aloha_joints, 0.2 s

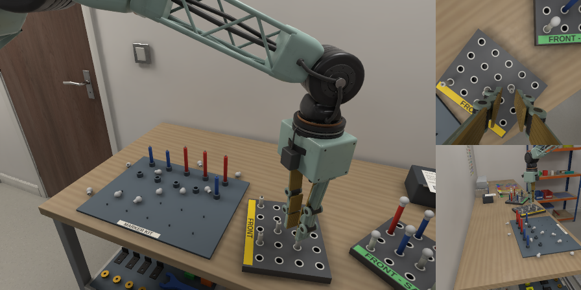R joints 20 53 61 0 66 -23, 962 -339 94, 0 0 -100, 5 -100 0, 28. Torso joints 77. Base. Camera 639 -701 547, 30 82 -48, 94 -33 1
[0.348, 0.919, 1.072, -0.001, 1.151, -0.396, 0.16, 0.077, 0.000, 0.000, 0.000]

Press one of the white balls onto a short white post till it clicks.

[0.318, 0.878, 1.132, -0.038, 1.184, -0.383, 0.16, 0.077, 0.000, 0.000, 0.000]
